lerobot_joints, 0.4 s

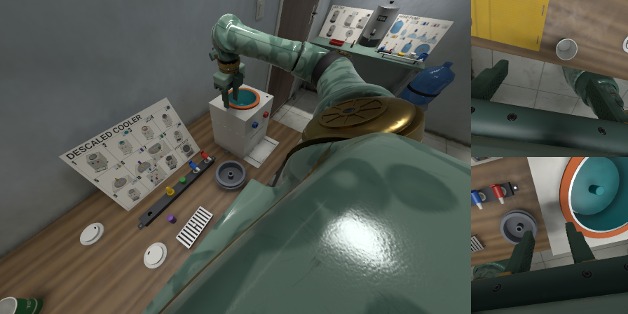R joints 59 74 -47 101 122 -126 66, 423 -468 317, 2 -7 -100, 0 -100 7, 45. L joints 39 100 -33 130 131 -104 67, 301 415 347, 1 0 -100, 0 -100 0, 110. Torso joints 402. Base. Camera 90 -59 670, 36 -47 -80, -79 -61 0
{"right_j1.pos": 58.7, "right_j2.pos": 73.9, "right_j3.pos": -46.6, "right_j4.pos": 100.8, "right_j5.pos": 122.4, "right_j6.pos": -125.6, "right_j7.pos": 66.1, "right_grip.pos": 41, "left_j1.pos": 39.5, "left_j2.pos": 100.1, "left_j3.pos": -33.0, "left_j4.pos": 129.8, "left_j5.pos": 130.6, "left_j6.pos": -104.4, "left_j7.pos": 66.7, "left_grip.pos": 100, "t1.pos": 401.8, "forward.pos": 0.0, "left.pos": 0.0, "turn_left.pos": 0.0}

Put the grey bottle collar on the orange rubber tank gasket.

{"right_j1.pos": 52.6, "right_j2.pos": 72.1, "right_j3.pos": -50.0, "right_j4.pos": 113.3, "right_j5.pos": 115.7, "right_j6.pos": -117.2, "right_j7.pos": 75.3, "right_grip.pos": 49, "left_j1.pos": 39.5, "left_j2.pos": 100.1, "left_j3.pos": -33.0, "left_j4.pos": 129.9, "left_j5.pos": 130.6, "left_j6.pos": -104.4, "left_j7.pos": 66.7, "left_grip.pos": 100, "t1.pos": 401.7, "forward.pos": -0.1, "left.pos": 0.0, "turn_left.pos": 0.0}
